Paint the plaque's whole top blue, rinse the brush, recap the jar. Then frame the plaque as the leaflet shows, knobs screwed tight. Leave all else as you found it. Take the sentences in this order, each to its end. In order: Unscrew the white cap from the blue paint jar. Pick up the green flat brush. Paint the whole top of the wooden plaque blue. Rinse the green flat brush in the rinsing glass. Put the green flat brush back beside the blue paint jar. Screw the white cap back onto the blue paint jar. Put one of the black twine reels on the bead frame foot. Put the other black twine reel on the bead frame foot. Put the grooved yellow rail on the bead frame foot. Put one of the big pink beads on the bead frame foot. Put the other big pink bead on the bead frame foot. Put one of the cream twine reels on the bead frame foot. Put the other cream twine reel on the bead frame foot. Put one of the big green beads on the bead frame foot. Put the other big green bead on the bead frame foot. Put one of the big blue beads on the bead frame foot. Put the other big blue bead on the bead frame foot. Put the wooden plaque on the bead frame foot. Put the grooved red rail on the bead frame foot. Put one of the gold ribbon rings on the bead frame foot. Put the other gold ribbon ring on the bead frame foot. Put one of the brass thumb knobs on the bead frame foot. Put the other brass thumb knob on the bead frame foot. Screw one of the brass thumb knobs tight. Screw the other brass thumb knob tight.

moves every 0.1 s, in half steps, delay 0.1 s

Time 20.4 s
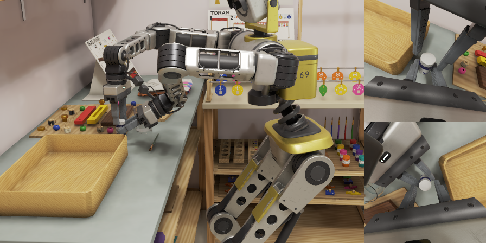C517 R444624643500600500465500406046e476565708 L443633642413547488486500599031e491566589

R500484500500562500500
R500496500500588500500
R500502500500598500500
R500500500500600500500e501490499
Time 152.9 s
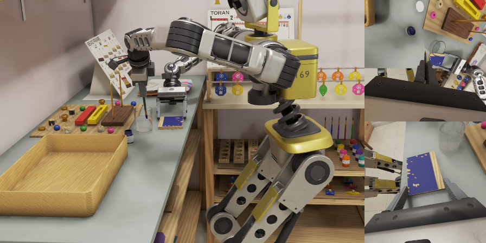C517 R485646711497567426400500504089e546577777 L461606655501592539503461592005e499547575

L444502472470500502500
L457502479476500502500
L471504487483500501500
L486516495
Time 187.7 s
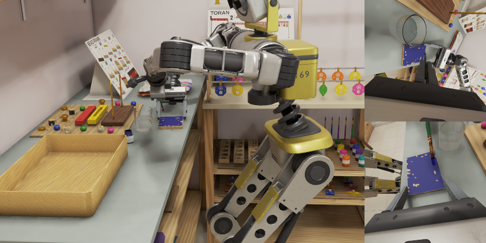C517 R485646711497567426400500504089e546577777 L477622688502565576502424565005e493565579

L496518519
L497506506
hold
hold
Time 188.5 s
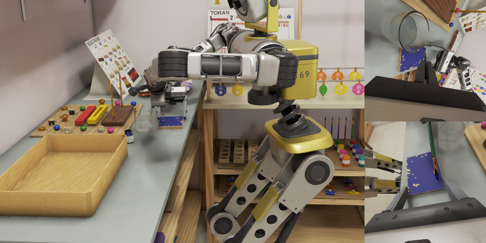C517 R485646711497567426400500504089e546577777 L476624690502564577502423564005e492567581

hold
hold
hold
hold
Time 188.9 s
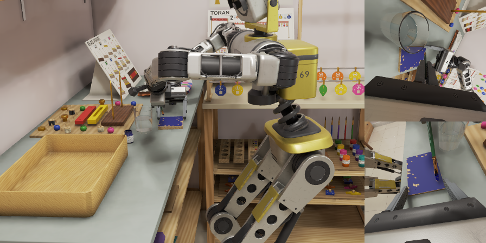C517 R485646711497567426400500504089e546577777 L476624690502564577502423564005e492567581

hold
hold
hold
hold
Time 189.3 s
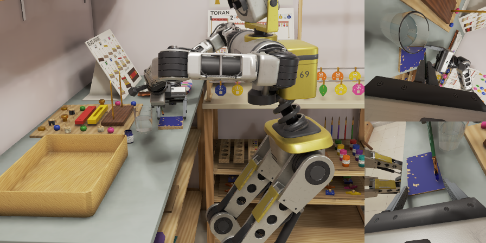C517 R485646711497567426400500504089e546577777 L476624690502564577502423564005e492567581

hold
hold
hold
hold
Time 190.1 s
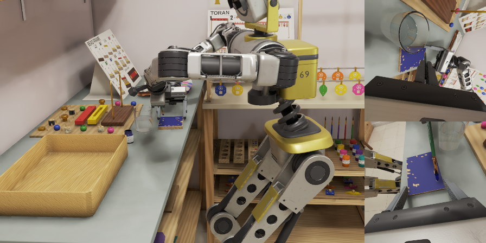C517 R485646711497567426400500504089e546577777 L476624690502564577502423564005e492567581

hold
hold
hold
hold
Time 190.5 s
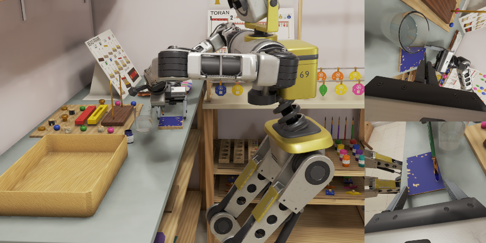C517 R485646711497567426400500504089e546577777 L476624690502564577502423564005e492567581

hold
hold
hold
hold
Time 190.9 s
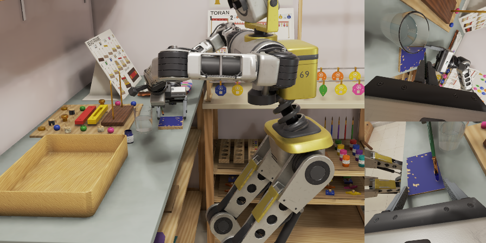C517 R485646711497567426400500504089e546577777 L476624690502564577502423564005e492567581

hold
hold
hold
hold
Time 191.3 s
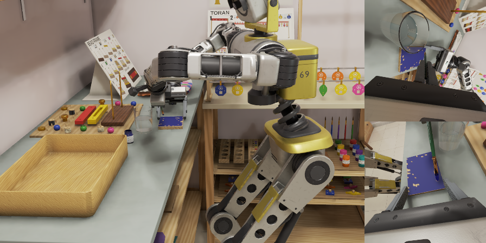C517 R485646711497567426400500504089e546577777 L476624690502564577502423564005e492567581

hold
hold
hold
hold
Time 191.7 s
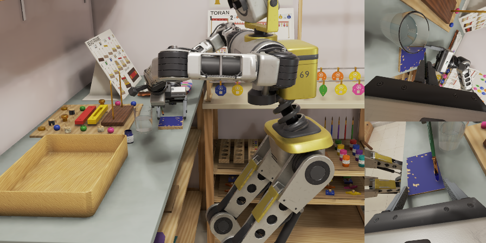C517 R485646711497567426400500504089e546577777 L476624690502564577502423564005e492567581

L501508499
L503514497500498503500
L503516497
L501514499
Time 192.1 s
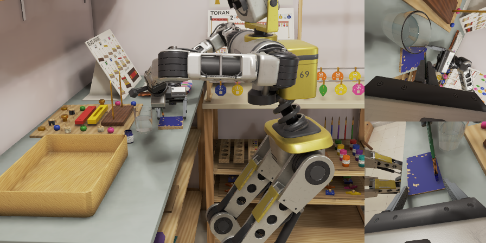C517 R485646711497567426400500504089e546577777 L476626690500564577502423564005e492567581

L501510496
L501508493
L501506490
L500502489
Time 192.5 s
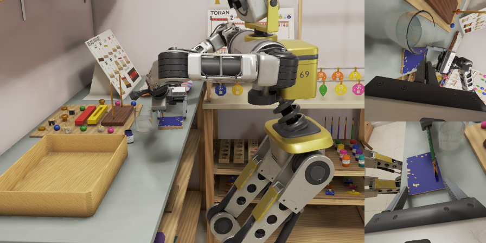C517 R485646711497567426400500504089e546577777 L476627689500563578503422563005e492569580

L498494490
L500484492
L500488489
L500500486
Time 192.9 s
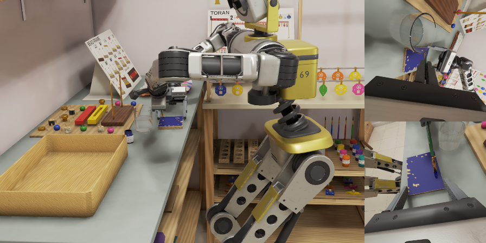C517 R485646711497567426400500504089e546577777 L476625687500564576502424564005e493566578

L500512489
L500516492
L500510492
L500506489
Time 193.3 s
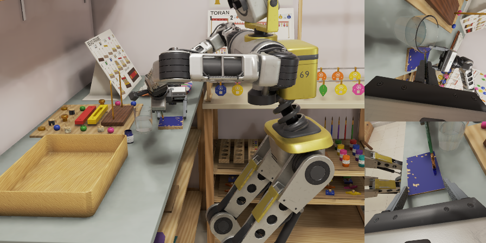C517 R485646711497567426400500504089e546577777 L476627685500563577503423563005e493569576

L500504489
L500504489
L500504486
L500502486
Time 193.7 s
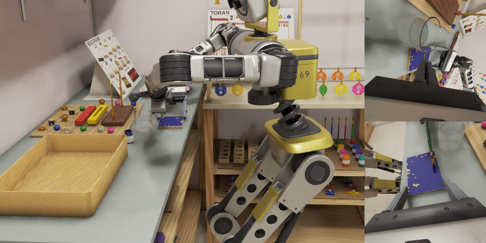C517 R485646711497567426400500504089e546577777 L476627683500563578503422563005e494569573

L500494489
L500486492
L497488480
L493498466
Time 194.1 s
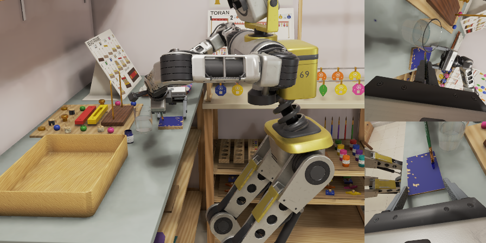C517 R485646711497567426400500504089e546577777 L476625680500564576503424564005e494567571

L493510463
L495516470
L497512480
L500506486
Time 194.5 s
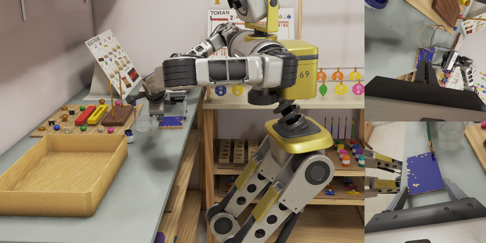C517 R485646711497567426400500504089e546577777 L475627673500563578503422563005e496572564

L500504489
L500502489
L500494492
L500486494
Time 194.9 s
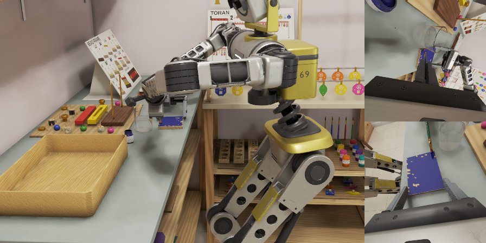C517 R485646711497567426400500504089e546577777 L475627670500564577502423564005e497571563

L496490502
L492502506
L493510507
L494512503
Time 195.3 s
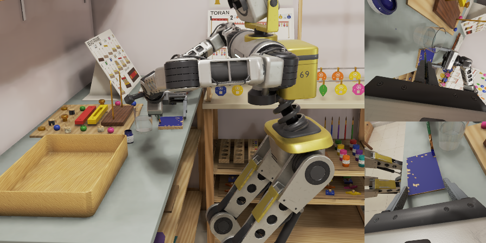C517 R485646711497567426400500504089e546577777 L474626671501564576503424564005e497571564

L497508497
L500508492
L500506489
L500502489
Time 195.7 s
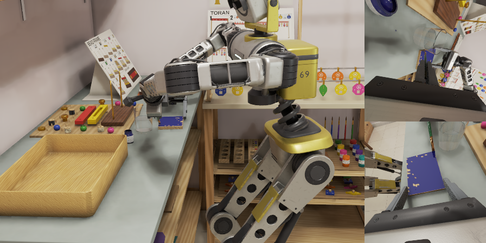C517 R485646711497567426400500504089e546577777 L473627671500563578503422563005e497573562

L498494490
L503486491
L514488494
L525498493
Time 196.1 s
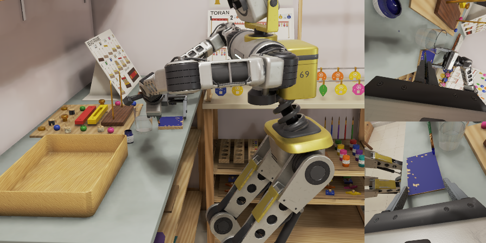C517 R485646711497567426400500504089e546577777 L474625668500564576503424564005e498570561

L525510493
L521516495
L513510495
L505508491
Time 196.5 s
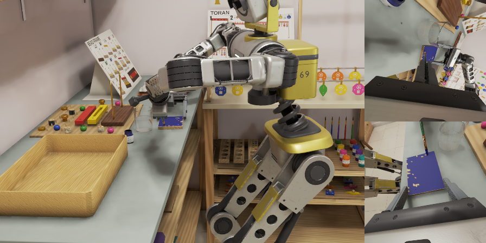C517 R485646711497567426400500504089e546577777 L478627667499564577503423564005e499569559

L502506489
L502502489
L501494490
L500486494
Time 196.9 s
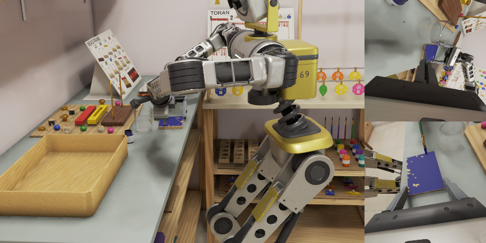C517 R485646711497567426400500504089e546577777 L479627665500563577502423563005e500569557

L507488507
L515498514
L513510515
L509516511
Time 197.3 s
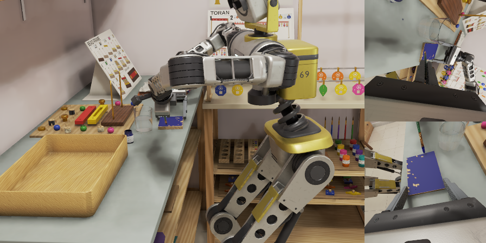C517 R485646711497567426400500504089e546577777 L481626667500564576503424564005e499567559

L504510501
L503508494
L503506491
L502502489
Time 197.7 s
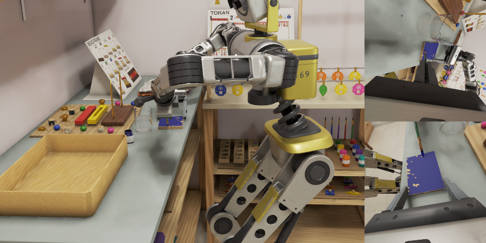C517 R485646711497567426400500504089e546577777 L482627667500563578503422563005e499568559

L501494490
L501486493
L508488500
L519498504
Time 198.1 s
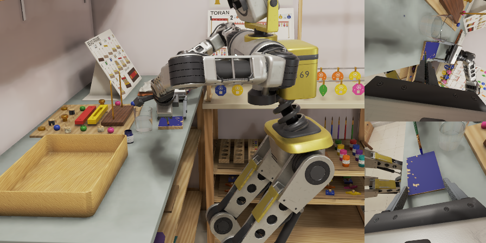C517 R485646711497567426400500504089e546577777 L482625665500564577502423564005e500565558

L520510505
L514516502
L506512497
L503508491
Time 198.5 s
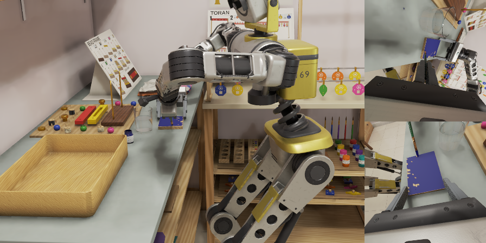C517 R485646711497567426400500504089e546577777 L486627666500563577503423563005e500564558

L501506487
L501502484
L500494486
L501486490
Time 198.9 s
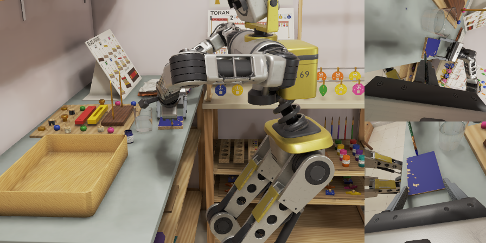C517 R485646711497567426400500504089e546577777 L486627664500563577502423563005e501565556

L500486497
hold
hold
L500500500
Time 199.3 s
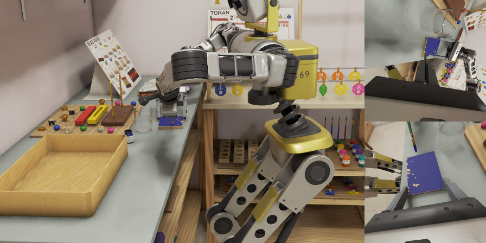C517 R485646711497567426400500504089e546577777 L486625663500564576503424564005e502564555

hold
hold
hold
hold
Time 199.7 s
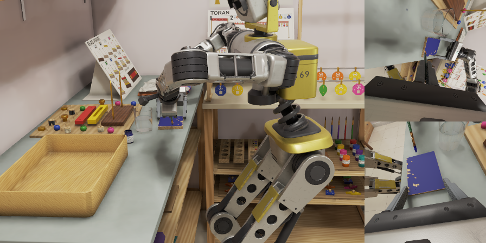C517 R485646711497567426400500504089e546577777 L486625663500564577503423564005e502564555

L501500517
L504502537
L508502562e473464573
L508500582
